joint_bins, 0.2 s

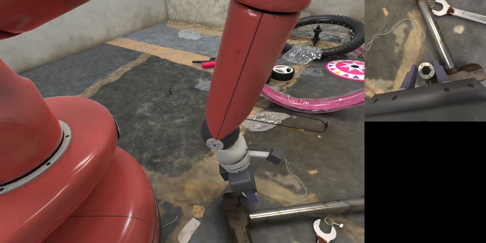R joints 49 65 13 123 -154 35 -18, 394 -278 48, 24 -32 -92, -80 -60 0, 42. Torso joints 32. Camera 87 -365 523, 54 55 -63, 66 -74 -8

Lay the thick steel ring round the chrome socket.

120 104 130 142 143 121 126 72 128
